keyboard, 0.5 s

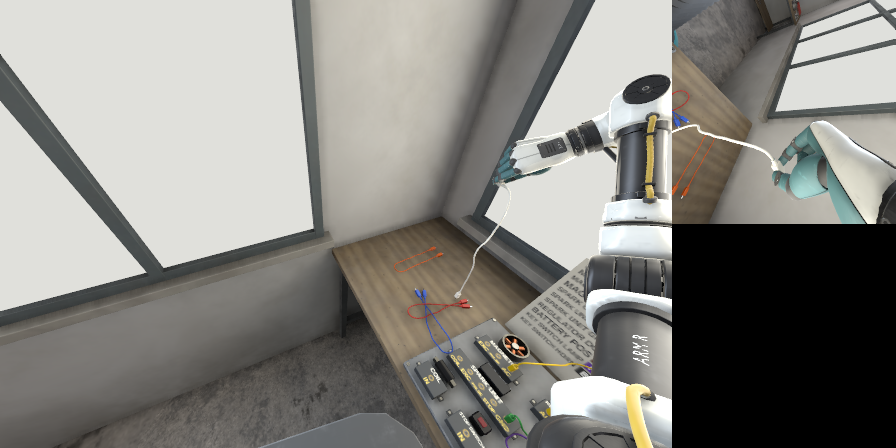R 420 280 513, -9 81 58, -99 0 -15, 1, tips 15 36 124, 16 58 125, 7 45 63, -10 43 56, -22 41 51. Base. Camera 738, -1 63 77, 100 1 0

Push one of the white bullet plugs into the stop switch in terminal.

> a7 r1 w2 x1 B -100 -31 6.9
